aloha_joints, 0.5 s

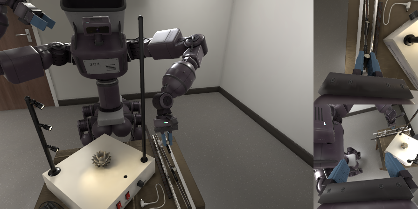R joints 95 74 11 130 -46 89 8, 448 -184 538, 3 78 -63, 100 -2 2, 94. L joints 124 74 -110 102 -115 47 67, 791 269 99, 44 2 -90, -5 -100 -5, 14. Torso joints 89. Camera 1383 107 599, -87 17 -46, 20 98 0
[2.157, 1.284, -1.916, 1.781, -2.003, 0.824, 1.170, 0.15, 1.652, 1.293, 0.199, 2.273, -0.802, 1.545, 0.131, 1.00, 0.089]

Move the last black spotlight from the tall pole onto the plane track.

[2.070, 1.238, -1.890, 1.706, -2.086, 0.753, 1.271, 0.10, 1.649, 1.292, 0.199, 2.273, -0.804, 1.545, 0.130, 1.00, 0.089]
